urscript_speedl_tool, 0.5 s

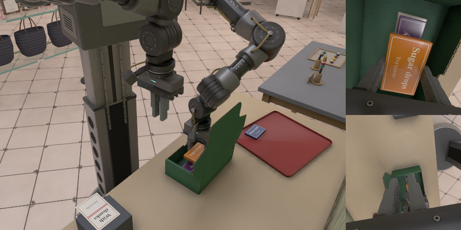R -19 432 615, 0 100 0, -79 0 62, 16. L 118 722 790, 0 100 1, -79 0 62, 57. Base. Camera 792, 2 58 82, 100 -4 0

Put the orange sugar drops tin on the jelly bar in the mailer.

speedl(in_tool([0.000, 0.000, 0.000, 0.00, 0.00, 0.00]), a=5) # right
rq_move(219) # right
speedl(in_tool([0.001, 0.000, 0.049, 0.00, 0.00, 0.01]), a=5) # left
rq_move(88) # left
set_base([0.000, 0.000, 0.000])
